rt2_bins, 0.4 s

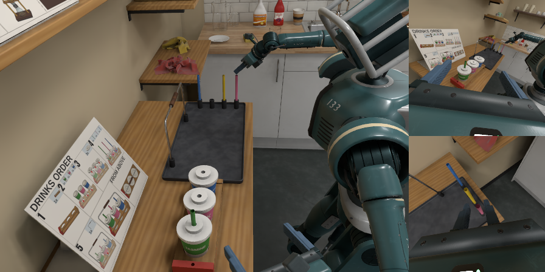R 441 -556 210, 65 -24 -72, -34 -94 0, 32. L 279 477 329, 55 -82 -16, -83 -56 0, 110. Base. Camera 274 867 827, 20 -80 -57, -98 -20 -5

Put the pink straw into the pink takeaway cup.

0 135 126 104 128 128 128 182 128 128 128 128 128 128 0 128 128 128
